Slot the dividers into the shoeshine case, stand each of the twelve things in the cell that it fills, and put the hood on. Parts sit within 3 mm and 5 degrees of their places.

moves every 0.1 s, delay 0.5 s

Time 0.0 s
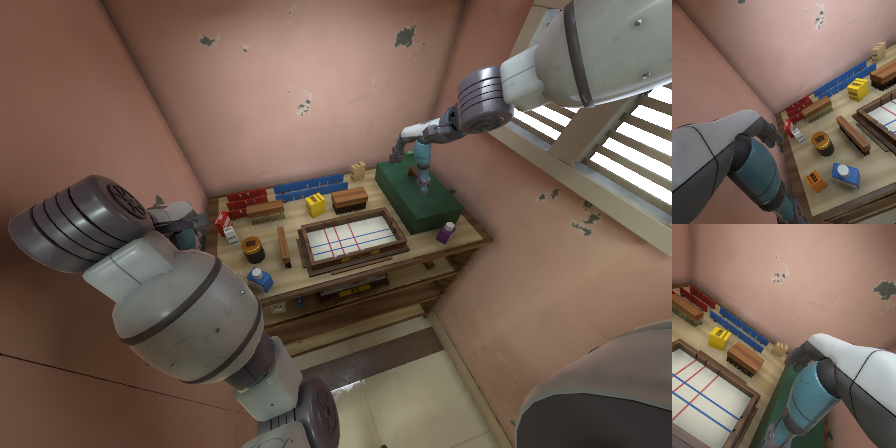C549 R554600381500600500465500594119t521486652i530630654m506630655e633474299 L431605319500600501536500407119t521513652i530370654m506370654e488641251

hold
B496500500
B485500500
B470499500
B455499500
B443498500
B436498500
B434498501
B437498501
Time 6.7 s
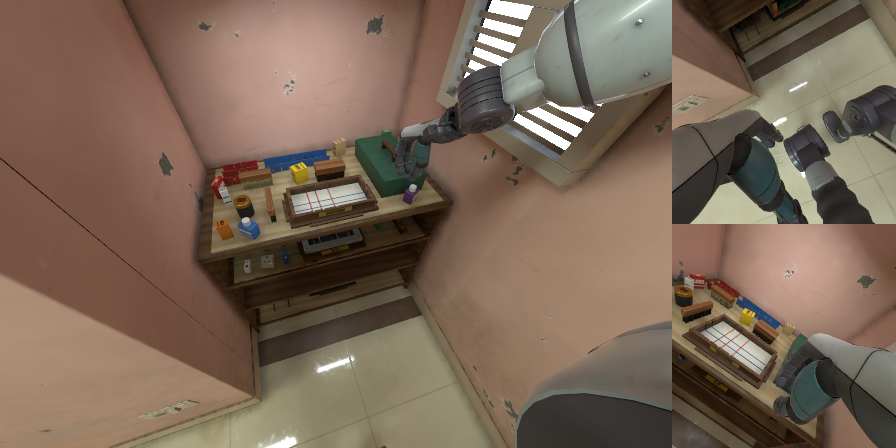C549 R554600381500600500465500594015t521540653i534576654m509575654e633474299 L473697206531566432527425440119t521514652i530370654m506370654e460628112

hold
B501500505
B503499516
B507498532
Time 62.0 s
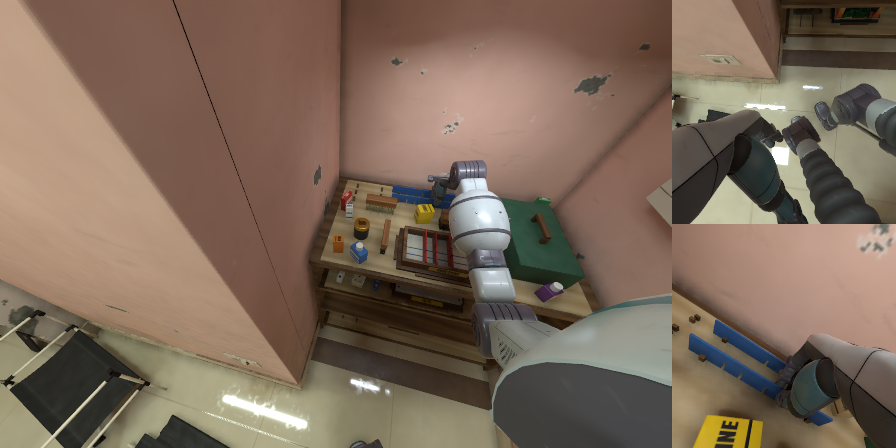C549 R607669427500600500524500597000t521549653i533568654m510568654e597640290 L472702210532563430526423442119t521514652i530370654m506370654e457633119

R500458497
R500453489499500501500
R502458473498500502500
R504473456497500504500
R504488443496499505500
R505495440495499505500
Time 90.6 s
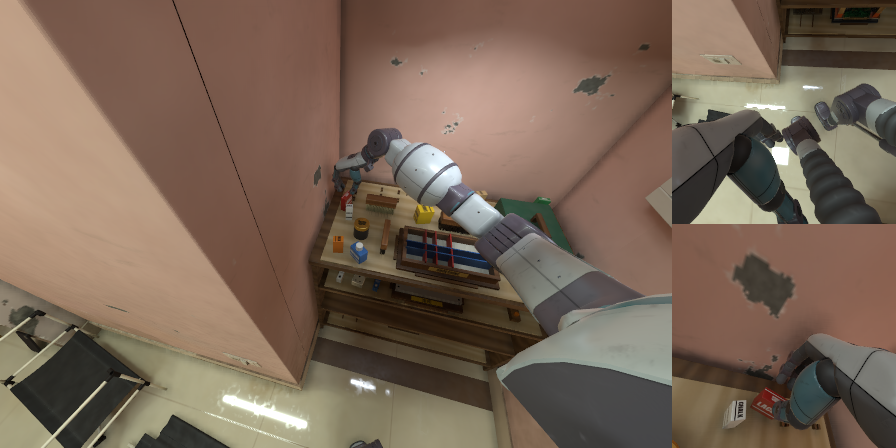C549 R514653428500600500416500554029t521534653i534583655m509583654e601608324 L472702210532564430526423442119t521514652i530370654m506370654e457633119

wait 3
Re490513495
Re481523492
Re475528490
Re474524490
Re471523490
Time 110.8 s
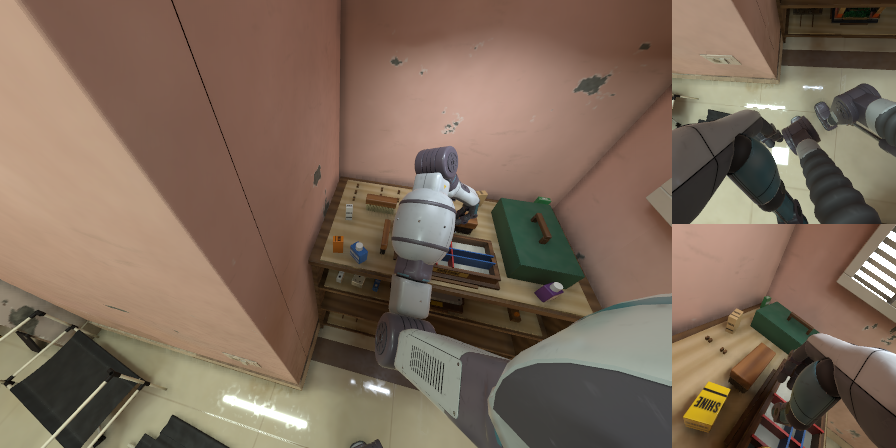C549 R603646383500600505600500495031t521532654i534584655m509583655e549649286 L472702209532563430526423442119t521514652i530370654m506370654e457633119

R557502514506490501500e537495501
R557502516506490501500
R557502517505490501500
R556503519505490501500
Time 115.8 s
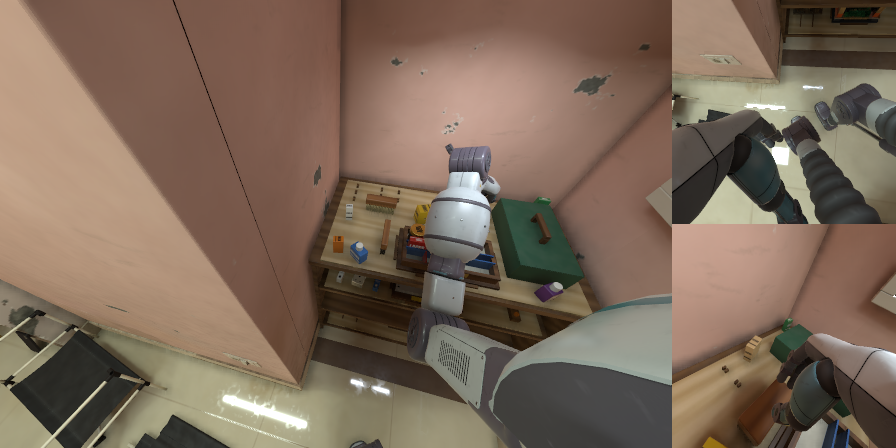C549 R611646395498599515600500509034t521531653i534585655m509585655e556649288 L472702210532563430526423442119t521514652i530370654m506370654e457633119

R441505488496508501500e472497497
R443505488495508501500e456492497
R442505488495508501500e437485496
R442505489496509501500e435481494
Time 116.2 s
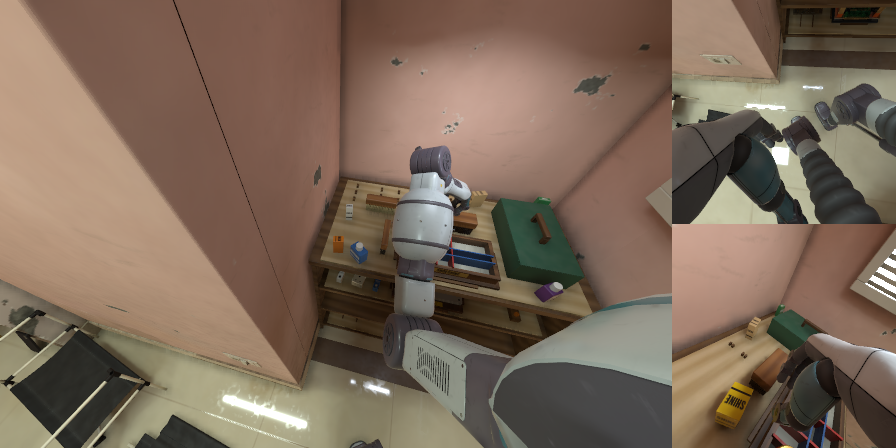C549 R589647390500600510600500497034t521531653i534585655m509585655e541648286 L472702210532563430526423442119t521514652i530370654m506370654e457633119

R447507489496508500500e443481492
R464513493497505500500e467489492
R482518496498502500500e489498493
R496515498e502503496
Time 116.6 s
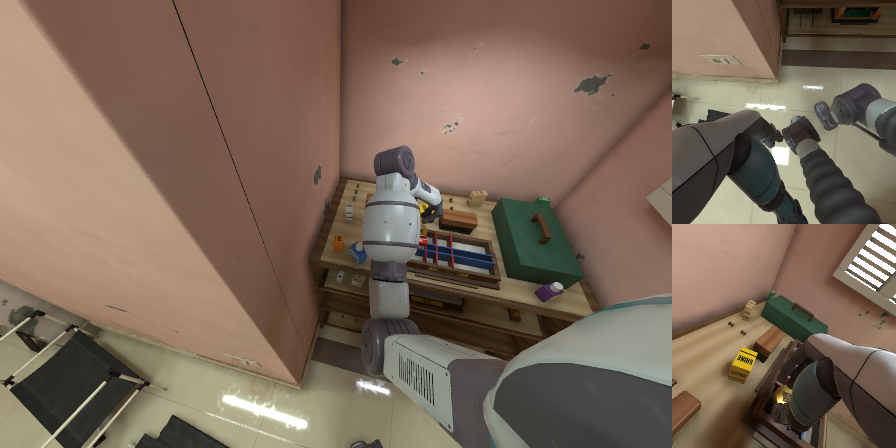C549 R566649385500600505599500485034t521531653i534585655m509585655e524645284 L472702210532564430526423442119t521514652i530370654m506370654e457633119

R499506500
hold
hold
hold
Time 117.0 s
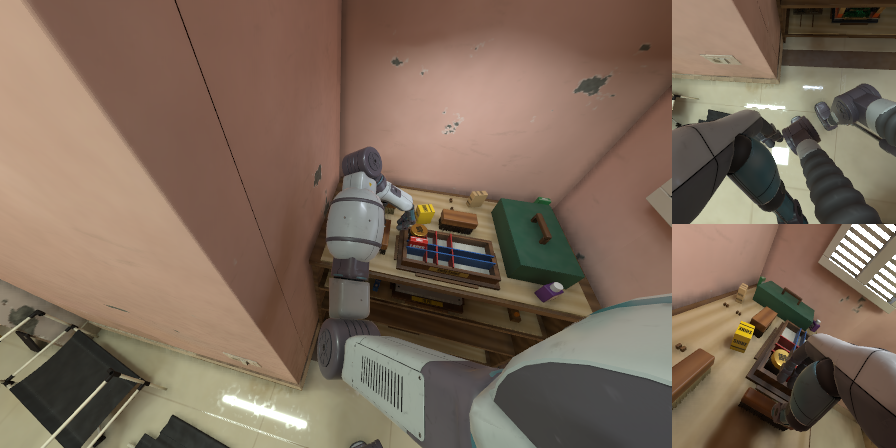C549 R549652381501600501597500476034t521531653i534585655m509585655e510641281 L472702210532563430525423442119t521514652i530370654m506370654e458633119

R501500500
hold
R502499500
hold
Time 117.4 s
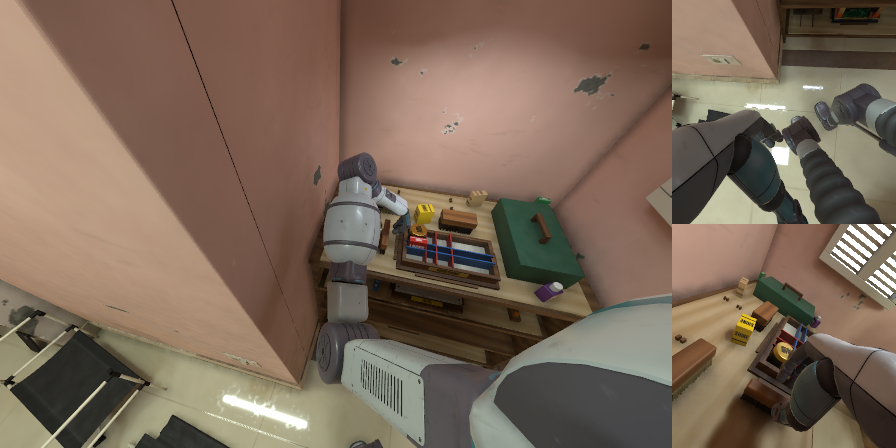C549 R547655381500600500597500476034t521531653i534585655m509585655e510642280 L472702210532563430526423442119t521514652i530370654m506370654e457633119

hold
hold
R499509500500501500500e504502499
R499517500t500503500i500498500m500497500e508505497
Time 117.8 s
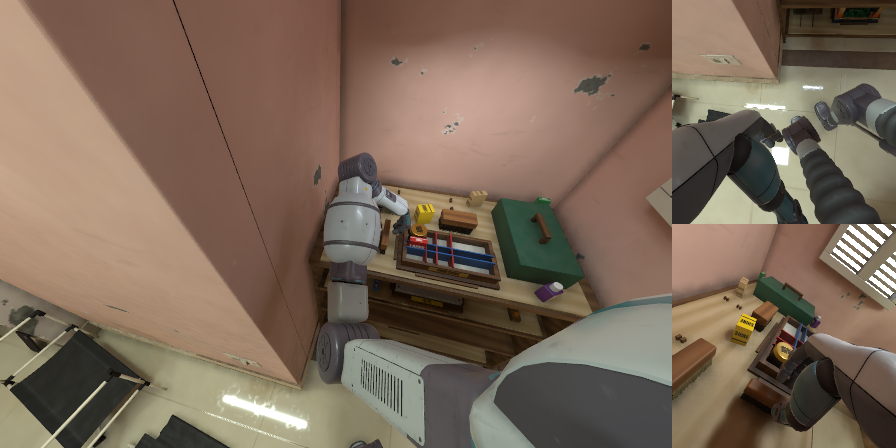C549 R548655381500600500597500476034t521531653i534585655m509585655e510642280 L472702210532563430526423442119t521514652i530370654m506370654e457633119

R499521500t500506500i500495500m500494500e511507495
R500517500500500501500i500495500e510507496
R500510500t500505500i500495500m500495500e507504498
Rt500502499i500499499m500498499
R500500500t501508498i500496499m500495498
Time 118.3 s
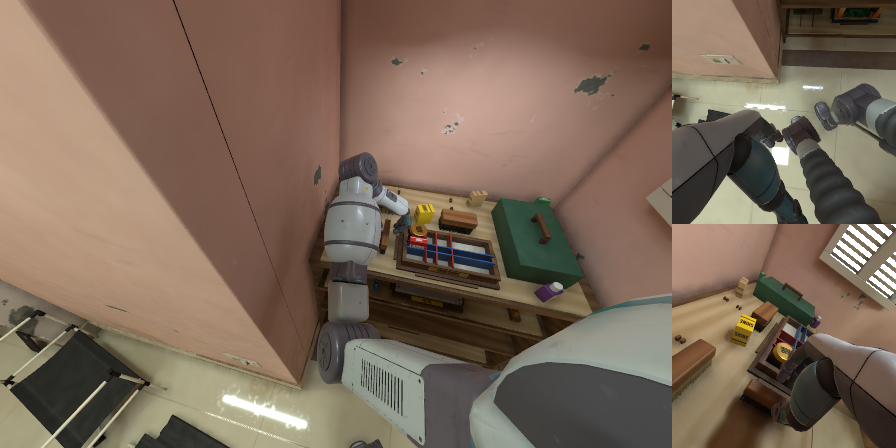C549 R548657381500600500597500475034t521531653i534585655m509585655e512643280 L472702210532564430526423442119t521514652i530370654m506370654e457633119

Rt500502500i500497500m500497500
Rt500498501m500500501
Rt500502500i500501500m500499500
Rt501511497i499498499m500496498
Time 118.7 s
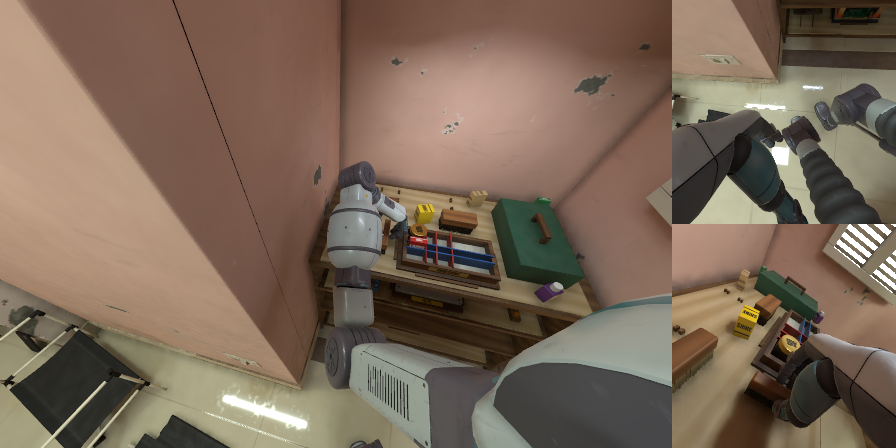C549 R548663380500600500597500475023t521536653i534580655m509579655e515644278 L472702209532563430526423442119t521514652i530370654m506370654e457633119

Rt502519494i499494498m499492496
hold
Rt501517494i499491497m499490496
Rt501517495
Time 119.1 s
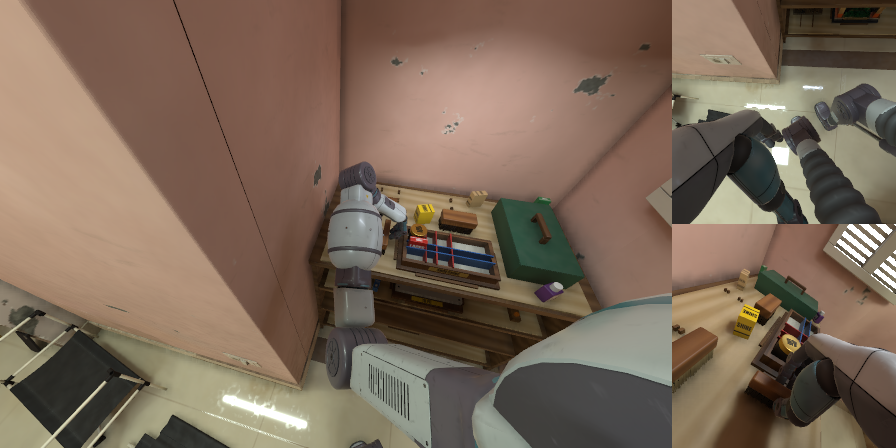C549 R548663381500600500597500475020t521537653i534577655m509577655e515644278 L472702210532563430526423442119t521514652i530370654m506370654e457633119

hold
hold
hold
hold
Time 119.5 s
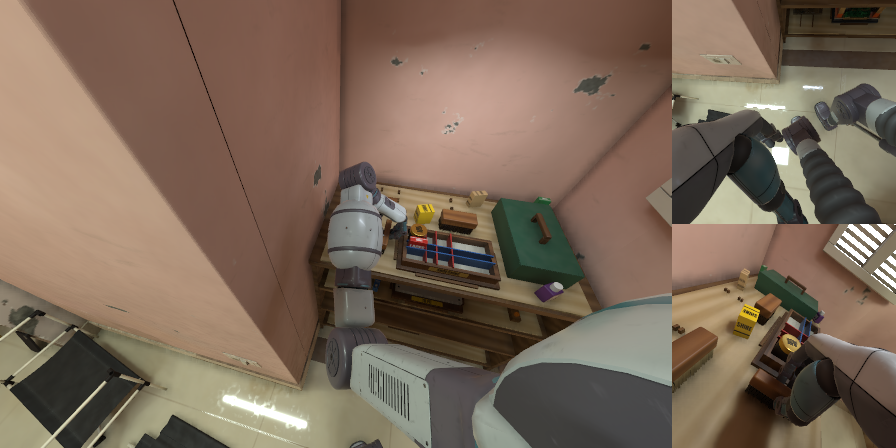C549 R548663380499600500597501475016t522541652i533578654m509577654e515644278 L472702210532563430526423442119t521514652i530370654m506370654e457633119

R499500500
hold
hold
hold
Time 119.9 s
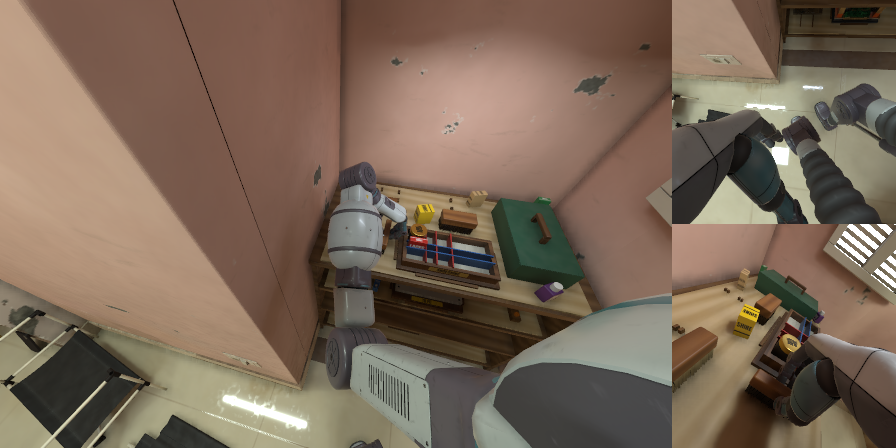C549 R548663380499600500597501475016t522541653i533577654m509576654e515644278 L472702210532563430526423442119t521514652i530370654m506370654e457633119

R500490500e493496503
R500478500e486491506
R499462500e477484511
R501453499500499500500e475481513
R508449497500494499500e486487512
R518453494500488499500m500492497e505499507
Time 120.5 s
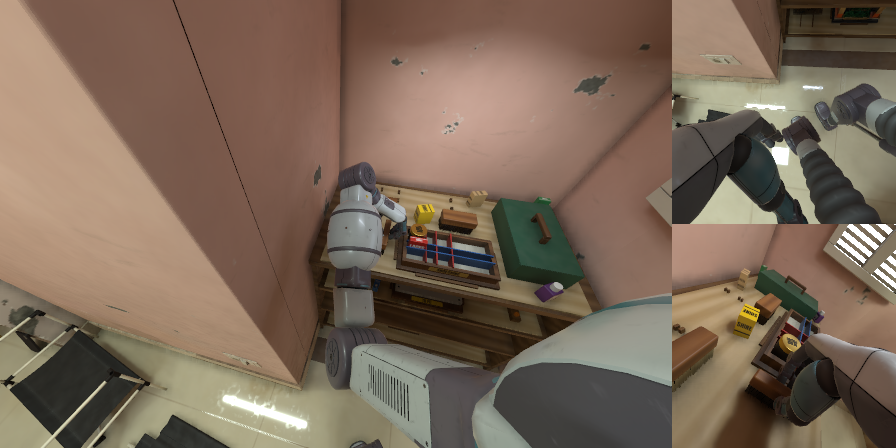C549 R548663380499600500597500475016t522541653i533577654m509576654e515644278 L472702210532563430526423442119t521514652i530370654m506370654e457633119

R532470489500480499500e535519497
R542488486500473500500e563533486
R547501483499470500500e583539478
R547503484500469500500e589534474
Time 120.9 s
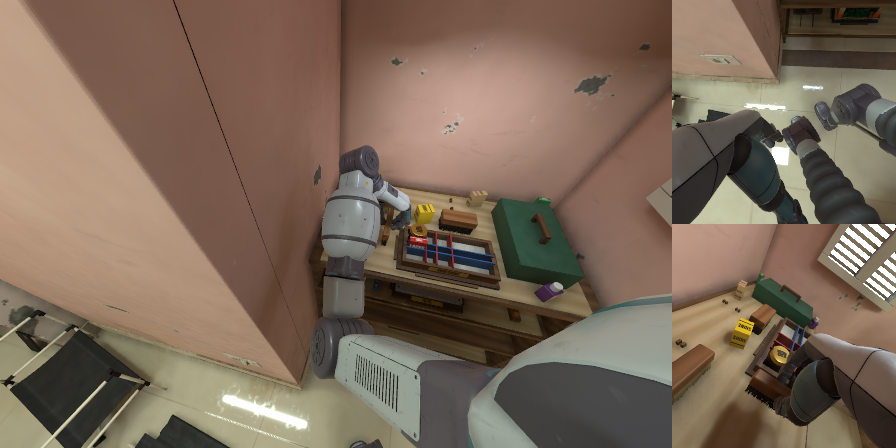C549 R548647380499600500597501476016t522541653i533577654m509576654e507639282 L472702210532563430526423442119t521514652i530370654m506370654e457633119

R546505483500469500500e578526470
R546505483500468501500e563519467
R546505484500469501500e552513466
R546506484500469501500e551510466
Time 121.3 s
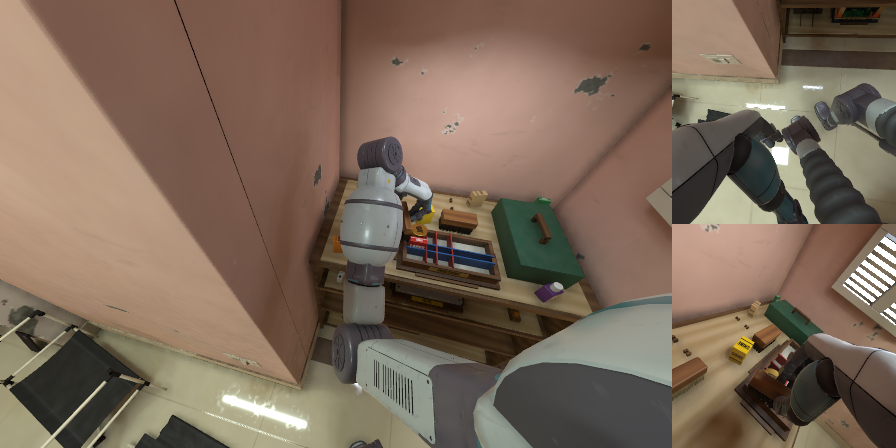C549 R563637375500600500599500511016t522541653i533577654m509577654e527648279 L472702210532563430526423442119t521514652i530370654m506370654e457633119

R547506484500469501500e555507465
R548506484501469501500e577502460
R548505484501469501500e596493454
R547506483500469501500e588487454
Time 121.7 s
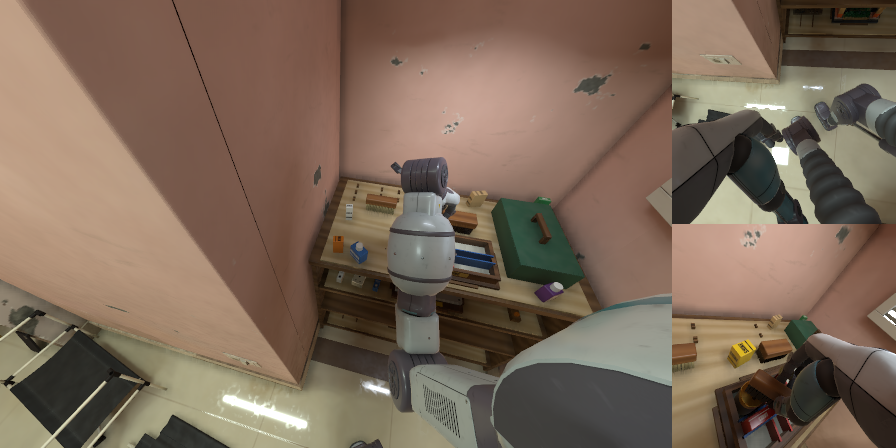C549 R581639369500600499586500552016t522541653i533577654m509577654e554657267 L472702210532564430526423442119t521514652i530370654m506370654e457633119

R545506484500470501500e563485459
R540509486500474502500e543488465
R527516491501483501500
R514520495501492501500
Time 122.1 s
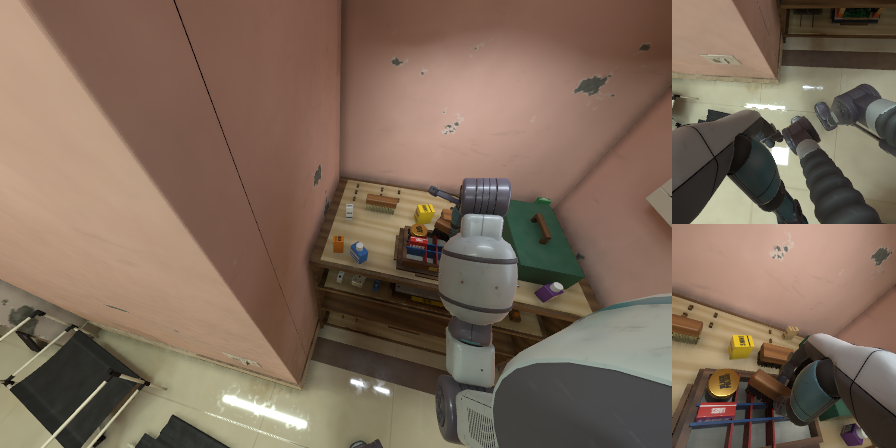C549 R597641363501600499561500579016t522541653i533577654m509577654e573658256 L472702209532563430526423442119t521514652i530370654m506370654e458633119

R503516498
hold
R500501500500500500500
hold
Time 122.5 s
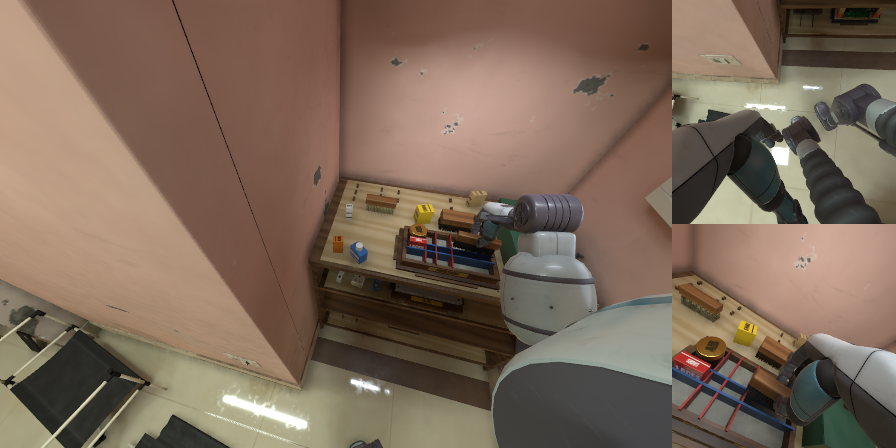C549 R614644357500600499526501597016t522541653i533577654m509577654e601653240 L472702210532563430526423442119t521514652i530370654m506370654e457633119

hold
hold
R500505501500499500500
R501510502
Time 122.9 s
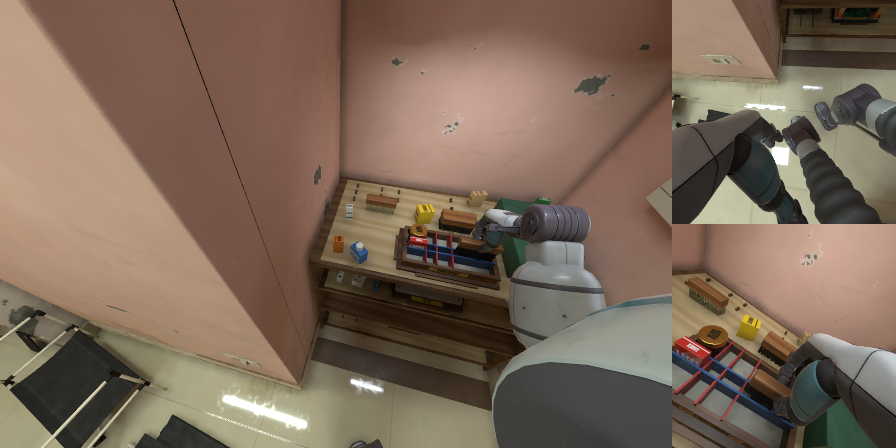C549 R616649357500600500522500597016t522541653i533577654m509577654e602653235 L472702210532563430526423442119t521514652i530370654m506370654e457633119

R501514501
R500513500
R500508500
hold
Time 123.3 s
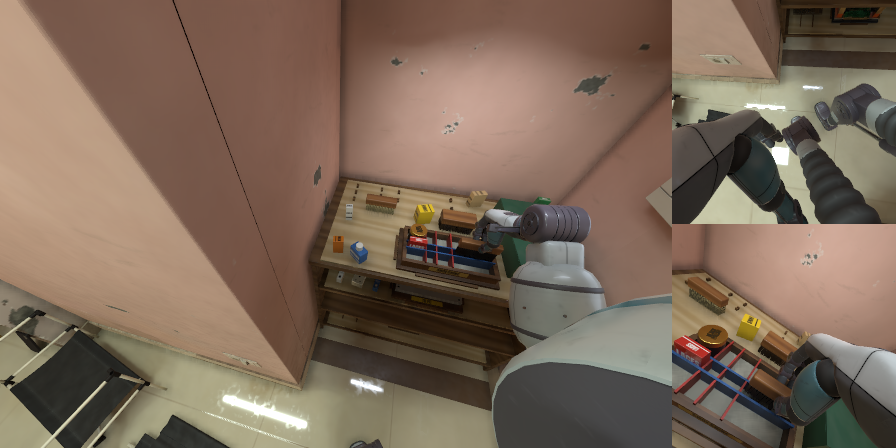C549 R616650357500600500522500598016t522541653i533577654m509577654e602653234 L472702210532563430526423442119t521514652i530370654m506370654e457633119

Rt500517494m499492497
hold
hold
R501507500
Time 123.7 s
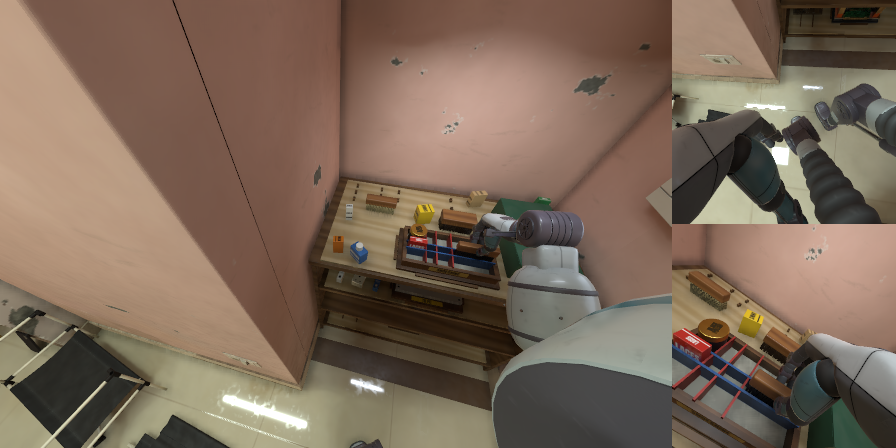C549 R616654357500600499521501598016t522541653i533577654m509577654e601653233 L472702210532563430526423442119t521514652i530370654m506370654e457633119

R502513500
R502515499
R500510499
R499506500
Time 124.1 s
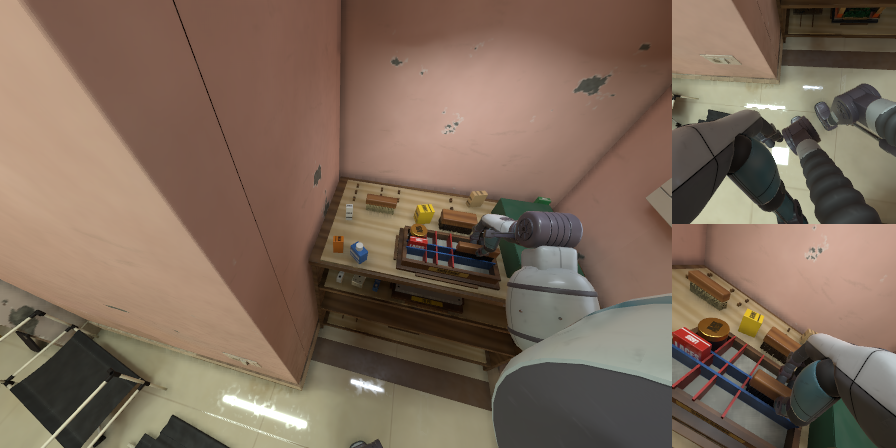C549 R616655357500600499521501598016t521541652i533577654m509577654e601653232 L472702210532563430526423442119t521514652i530370654m506370654e457633119

R498503500t501513496i499493498m500494498
Rt500504499i500498499m500498499
R499500500t500499500i500501500m500501500
hold
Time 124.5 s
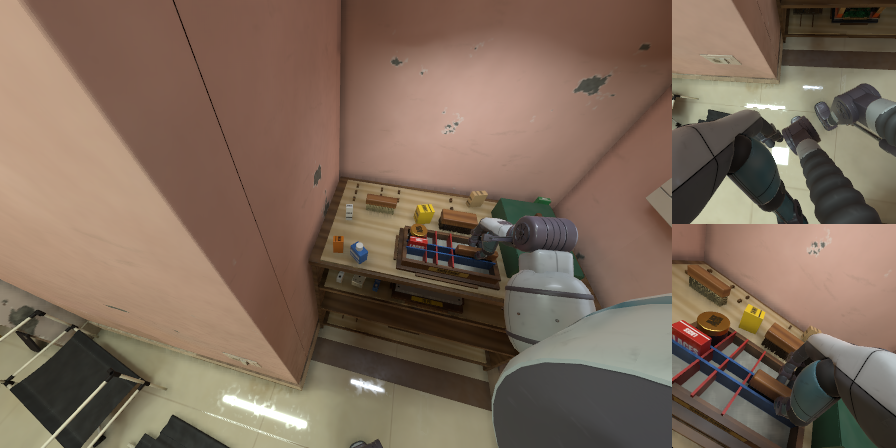C549 R617659357500600499521501598016t521541652i533577654m509577654e600653230 L472702210532563430526423442119t521514652i530370654m506370654e457633119

Ri500501500m500501500
Rt500499500i500501500m500501500
Rt500498500i500503500m500502500
Ri500502500m500502500
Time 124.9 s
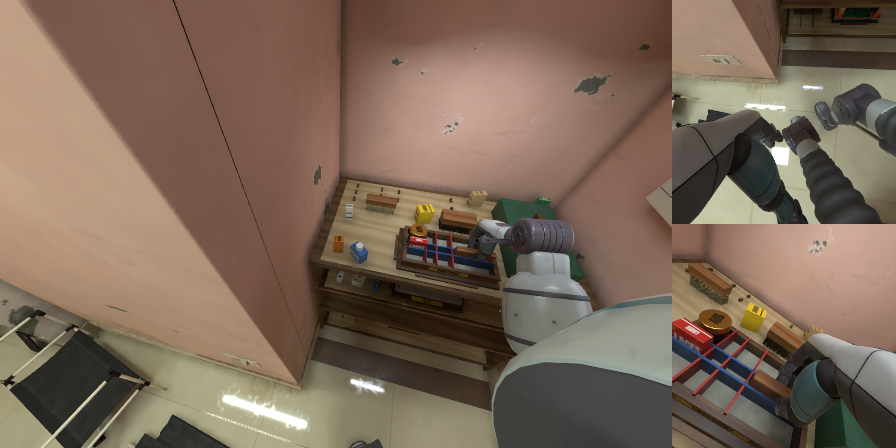C549 R616660357500600499521501598017t521540653i534578654m509577655e600654230 L472702210532563430526423442119t521514652i530370654m506370654e457633119

Ri500501500
Rt500499500i500499500m500501500
Rt500498500m500501500
Ri500500501
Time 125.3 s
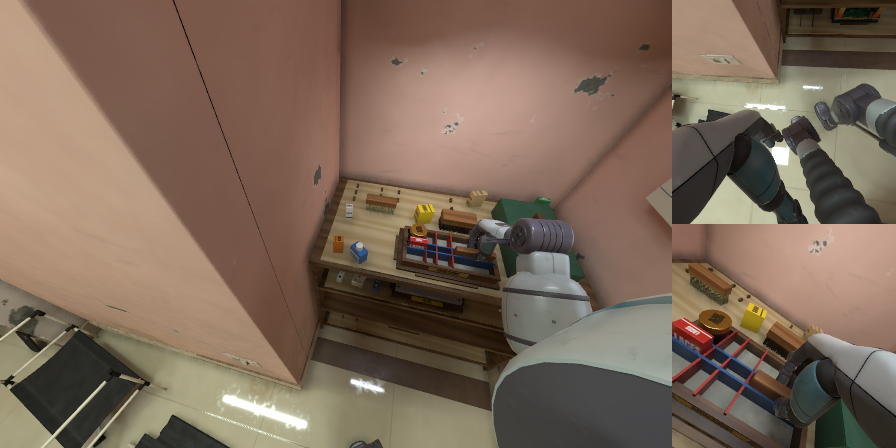C549 R616660357500600499521501598020t521539653i534580654m509579655e600654230 L472702210532563430526423442119t521514652i530370654m506370654e457633119

Rt500498501
hold
Ri500501500
hold
R500495500
R500486500
R495475501500498500500t501497500i500502500m500503500
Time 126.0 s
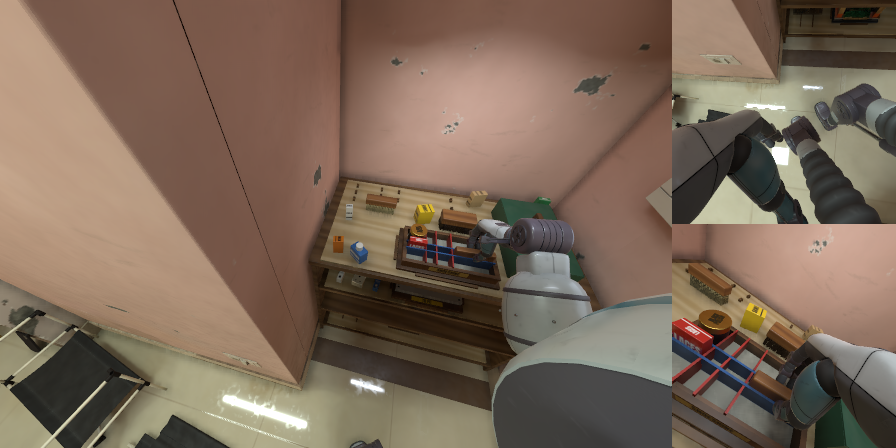C549 R616660357500600499521501598026t521535653i534581655m509582655e600654230 L472702210532563430526423442119t521514652i530370654m506370654e457633119

R486467501500496500500t501496500i500503500m500504500
R470472502500493500500
R455486504500489500500e496502512
R444500504500486500500e490504508
R441504504500485501500e489504507
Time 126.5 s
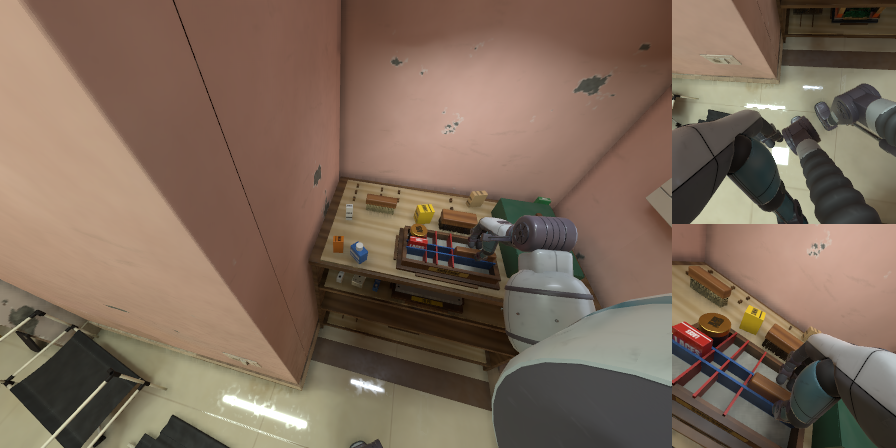C549 R616657357500600500521500598027t521535654i534582655m509582655e600653231 L472702210532563430526423442119t521514652i530370654m506370654e457633119

R441503504500485501500e491503508
R441503505500485501500e491502510
R441504505500485501500e490503512
R441504505500485501500e489503514
